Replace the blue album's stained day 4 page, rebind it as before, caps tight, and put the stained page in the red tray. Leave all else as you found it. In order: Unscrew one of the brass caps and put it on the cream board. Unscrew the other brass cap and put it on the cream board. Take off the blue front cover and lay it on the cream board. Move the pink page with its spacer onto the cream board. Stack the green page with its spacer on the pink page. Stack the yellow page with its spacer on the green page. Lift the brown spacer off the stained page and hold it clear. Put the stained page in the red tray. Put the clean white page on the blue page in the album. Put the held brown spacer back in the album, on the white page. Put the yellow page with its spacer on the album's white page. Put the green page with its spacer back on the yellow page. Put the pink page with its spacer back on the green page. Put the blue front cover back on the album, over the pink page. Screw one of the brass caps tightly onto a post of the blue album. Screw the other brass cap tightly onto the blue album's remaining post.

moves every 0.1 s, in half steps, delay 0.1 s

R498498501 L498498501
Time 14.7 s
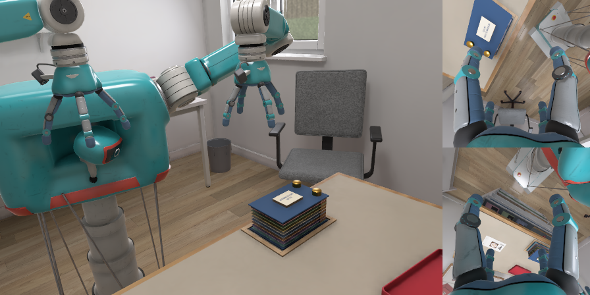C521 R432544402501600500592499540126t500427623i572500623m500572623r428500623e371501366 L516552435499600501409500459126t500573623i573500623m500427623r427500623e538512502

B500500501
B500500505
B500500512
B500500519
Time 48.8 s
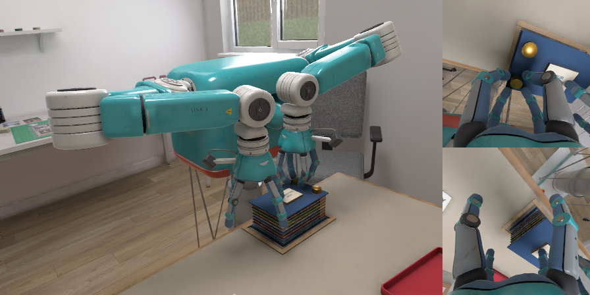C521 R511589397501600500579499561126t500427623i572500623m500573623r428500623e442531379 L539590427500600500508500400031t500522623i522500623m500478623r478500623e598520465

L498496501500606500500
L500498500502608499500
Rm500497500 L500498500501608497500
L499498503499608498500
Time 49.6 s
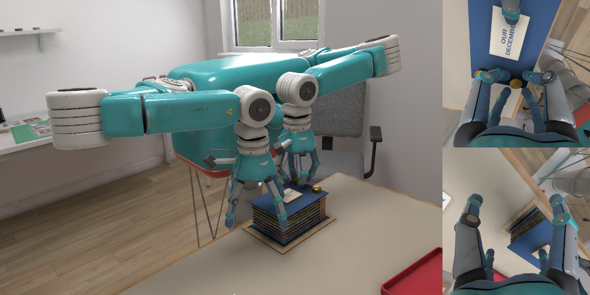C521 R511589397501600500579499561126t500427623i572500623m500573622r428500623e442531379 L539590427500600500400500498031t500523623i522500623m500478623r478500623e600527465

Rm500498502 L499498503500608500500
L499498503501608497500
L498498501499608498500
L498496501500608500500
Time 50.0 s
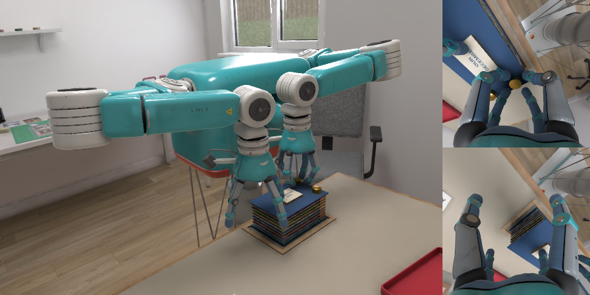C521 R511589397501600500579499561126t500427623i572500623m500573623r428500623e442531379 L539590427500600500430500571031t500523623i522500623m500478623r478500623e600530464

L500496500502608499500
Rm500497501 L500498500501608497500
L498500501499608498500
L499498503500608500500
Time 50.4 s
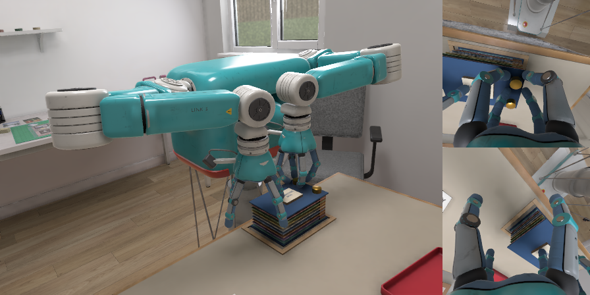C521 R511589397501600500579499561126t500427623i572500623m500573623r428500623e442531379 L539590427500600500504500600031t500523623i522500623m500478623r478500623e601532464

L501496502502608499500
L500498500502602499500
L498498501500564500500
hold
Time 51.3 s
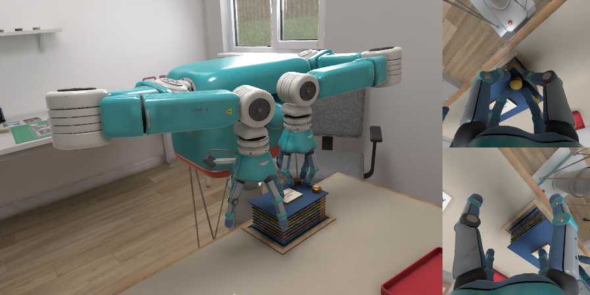C521 R511589397501600500579499561126t500427623i572500623m500573623r428500623e442531379 L539590427500600500573500568027t500520623i521500623m500480623r479500623e601534464

L498498501500488500500t500495500i494500500m500505500r506500500
L498498501498478501500t500497499i495500498m500505498r505500498
L500498500498464501500t500493497i489500495m500511495r511500495
L500498500500436500500t500490494i485500491m500516491r516500491
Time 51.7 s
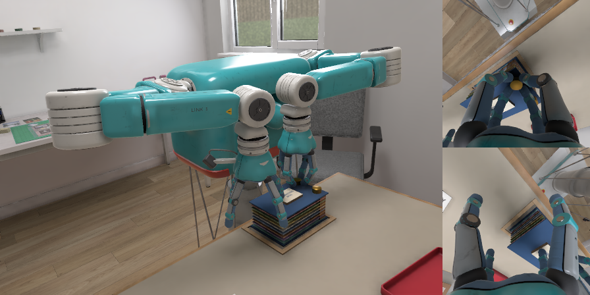C521 R511589397501600500579499561126t500427623i572500623m500573623r428500623e442531379 L539590427500600500566500575019t500516623i516500623m500484623r484500624e601534464

L498498501500408500500t500492496i488500494m500513494r513500494
L499498503498396501500m500512494
L499496503498396501500
L498496501500396500500
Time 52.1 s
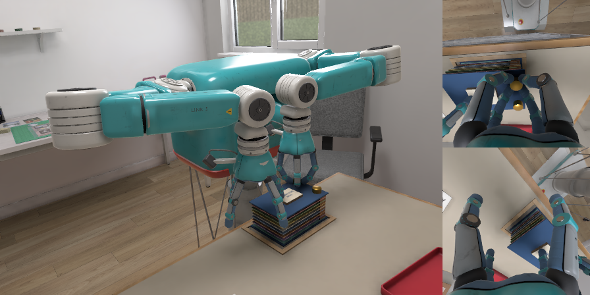C521 R511589397501600500579499561126t500427623i572500623m500573623r428500623e442531379 L539591427501600500510500600015t500514622i514500622m500485622r486500622e601533464

L498496501498394501500t500492496i488500494m500513493r512500493
Rm500497501 L499496503498394501500t500493496m500512494r512500494
L499496503499394503500
L498496501499396503500m500513494r512500494
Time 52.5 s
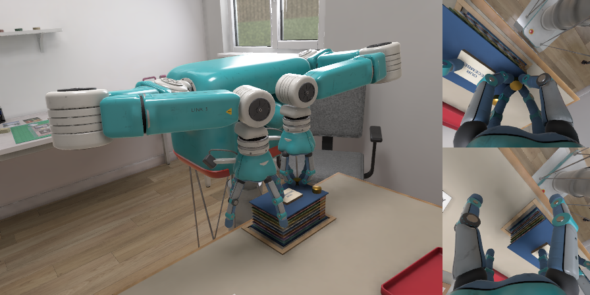C521 R511589397501600500579499561126t500427623i572500623m500573623r428500623e442531379 L539591427501600500435501576015t500514622i514500622m500486622r486500622e600531464

L498496501498396501500m500512494r511500494
L498496501500396500500t500493497
L498496501498394501500
L499496503498392501500
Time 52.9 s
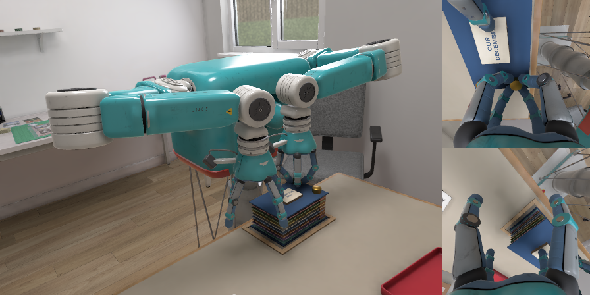C521 R511589397501600500579499561126t500427623i572500623m500573623r428500623e442531379 L539591427500600500400500508015t500514622i514500622m500486622r486500622e600529464

L499496503498394501500
L498496501500394500500
L498496501500394500500
L498496501498396501500e495478503
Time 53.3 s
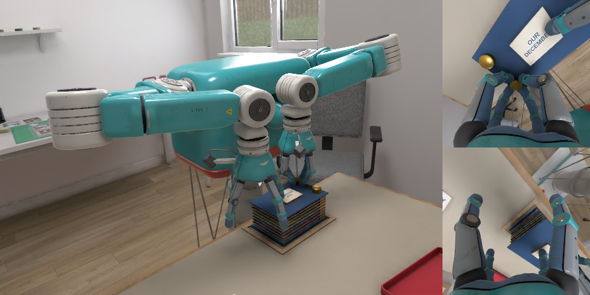C521 R511589397501600500579499561126t500427623i572500623m500573623r428500623e442531379 L539591427501600500426501433015t500514622i514500622m500486622r486500622e599527465

L498496501498396501500
L498496501498396501500
L498496501498394501500
L498496501498394501500t500492496m500513494
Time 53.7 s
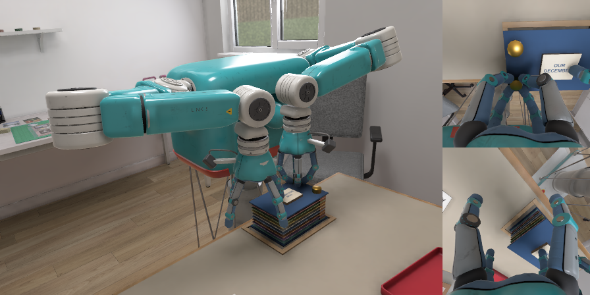C521 R511589397501600500579499561126t500427623i572500623m500573623r428500623e442531379 L539591427500600500495500400015t500514622i514500622m500486622r486500622e598523465

L498496501499394503500m500512494
L498496501499396503500i489501494r511501495
L498496501500394500500t500491495i487501493m500513493r513501494
Rm500497502 L498496501500394500500t500492496i489501494m500511494r511501495
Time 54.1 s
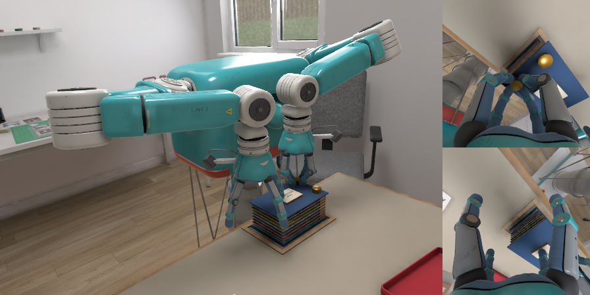C521 R511589397501600500579499561126t500427623i572500623m500573623r428500623e442531379 L539591427500600500569500427015t500515622i514500622m500486622r486500622e597519466

L498496501500394500500
L498496501498396501500i489501494r511501494
L498496501498402501500i489501494r511501494
Rm500497501 L498496501500438500500i489501495r511501495
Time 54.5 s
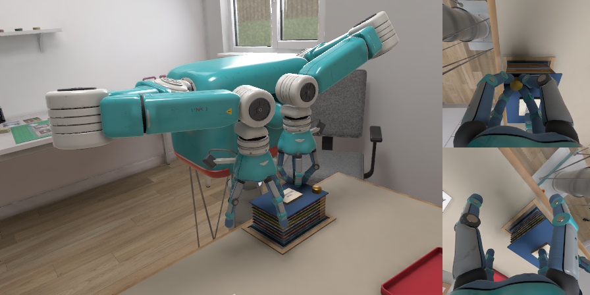C521 R511589397501600500579499561126t500427623i572500623m500573624r428500623e442531379 L539591427501600500600499498015t500515622i514500622m500486622r486500622e595514466

L498496501500478500500i489501495r511501495
Li488501495m500512494r512501494
Lt500490495i486501493m500514493r514501493
L498496501500502500500t500494497i492501496m500508496r509501496
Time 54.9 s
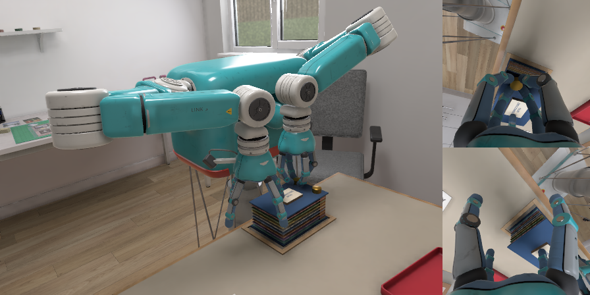C521 R511589397501600500579499561126t500427623i572500623m500573624r428500623e442531379 L539591427501600500597499526015t500515622i514500622m500486622r485500622e594513467

L498494501500504500500t500498499i497500499m500503499r503500499
L498492501500508500500t500501500i501500500m500499500r499500500
Rm500497500 L498492501500514500500t500502500i502500500m500498500r498500500
L498494501500526500500t500503500i503500500m500497500r497500500
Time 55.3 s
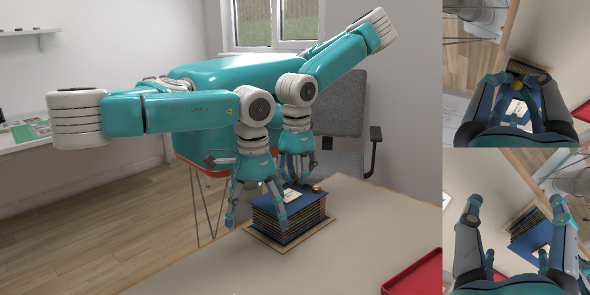C521 R511589397501600500579499561126t500427623i572500623m500573623r428500623e442531379 L539590427501600500597499523018t500516623i515500623m500485623r484500623e594513467

L498496501500560500500t500504499i504500499m500496499r496500499
L501498502502590499500t500504500i505500500m500495500r495500500
L501500502501604497500
L498498501499608498500t500502501i503500501m500497501
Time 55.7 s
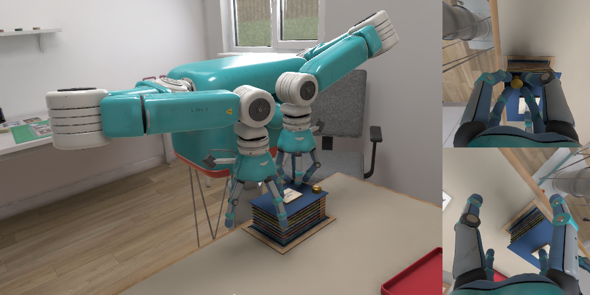C521 R511589397501600500579499561126t500427623i572500623m500573622r428500623e442531379 L539590427500600500598500481026t500520622i519500622m500481622r480500622e596515466

Rm500498502 L499498503502608499500m500498501
L499498503502608499500
Rm500497502 L498498501500606500500i501500500
L500498500499606498500r499500500
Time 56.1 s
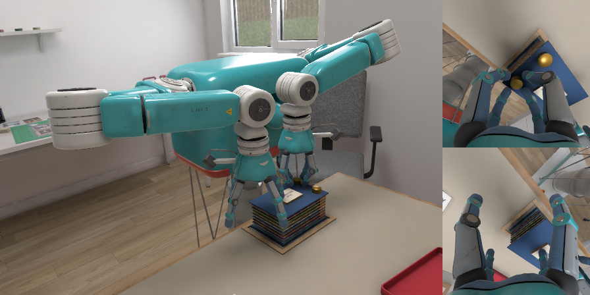C521 R511589397501600500579499561126t500427623i572500623m500573623r428500623e442531379 L539590427500600500553500415030t500522623i522500623m500478623r478500623e598520466

L500498500499608498500
L499498503502608499500
L499498503502608499500
L500498500501608497500
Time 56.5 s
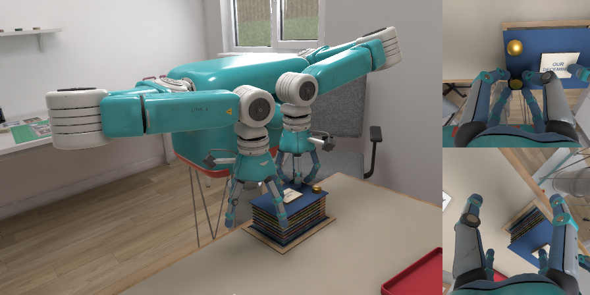C521 R511589397501600500579499561126t500427623i572500623m500573623r428500623e442531379 L539590427500600500475500403031t500522623i522500623m500478623r477500623e599524465

L500498500499606498500
L498498501500608500500
L499498503502606499500
L500498500502608499500
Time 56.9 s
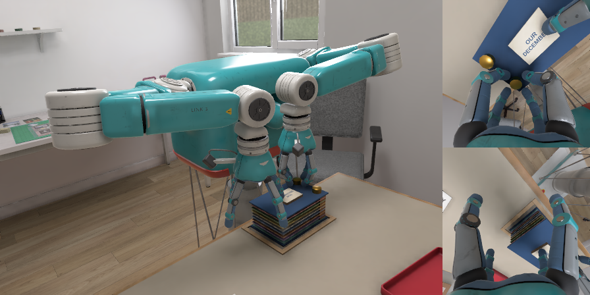C521 R511589397501600500579499561126t500427623i572500623m500573623r428500623e442531379 L539590427500600500412500452031t500522623i522500623m500478623r477500623e600527465

L500496500502608499500
L499498503500608500500
L499498503500608500500
L500498500501608497500
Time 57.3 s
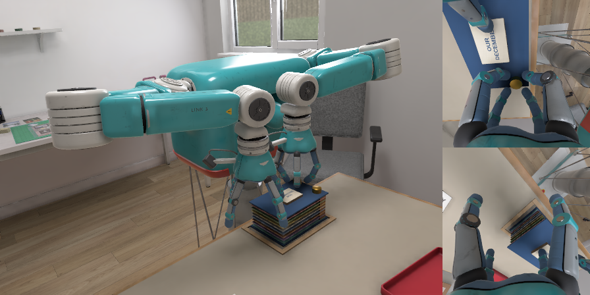C521 R511589397501600500579499561126t500427623i572500623m500573623r428500623e442531379 L539590427500600500405500531031t500522623i522500623m500478623r477500623e600530464

L498498501501608497500
L498498501502608499500
L500498500500608500500
L500498500500606500500
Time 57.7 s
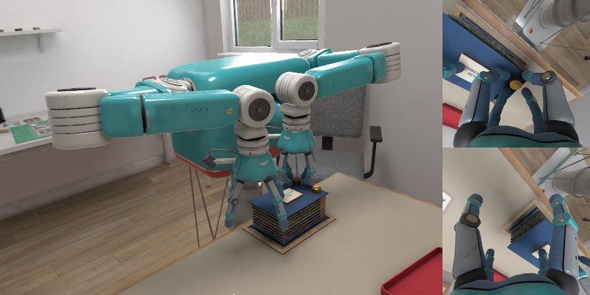C521 R511589397501600500579499561126t500427623i572500623m500573623r428500623e442531379 L539590427501600500467500594031t500522623i522500623m500478623r477500623e601532464

L499498503502608499500
L499498503502608499500
L498498501500608500500
L500498500500600500500
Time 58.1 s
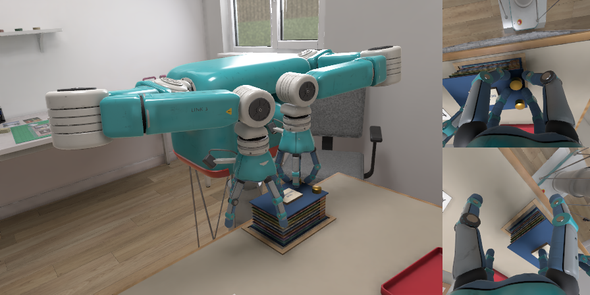C521 R511589397501600500579499561126t500427623i572500623m500573623r428500623e442531379 L539590427500600500536500593031t500522623i522500623m500478623r477500623e601533464

L500496500501564497500
hold
L498498501
Rm500496501
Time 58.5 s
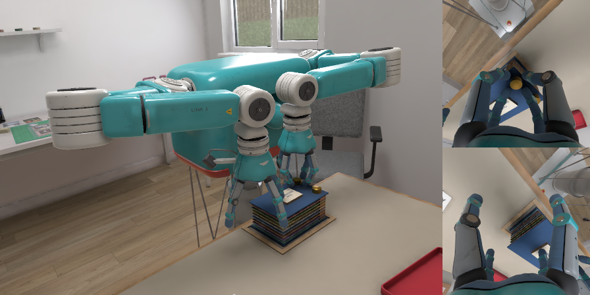C521 R511589397501600500579499561126t500427623i572500623m500573623r428500623e442531379 L539590427501600500576499566031t500522623i522500623m500478623r477500623e600534464

hold
hold
Rm500497501 L499498503498498501500t500495500i495500500m500505500r504500500
L499500503498494501500
L501500502500492500500t500495500i495500500m500505500r505500500
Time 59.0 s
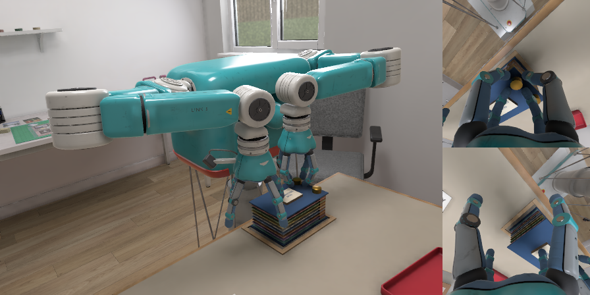C521 R511589397501600500579499561126t500427623i572500623m500573623r428500623e442531379 L539590427500600499575500567027t500520623i521500623m500480623r479500623e601534464

L501498502500488500500t500495500i495500500m500505500r505500500
L498498501500478500500i496500500r505500500
L498498501500464500500t500499499i497500499m500503498r502500499
L498498501501434502500t500495496i491500495m500510494r508500495
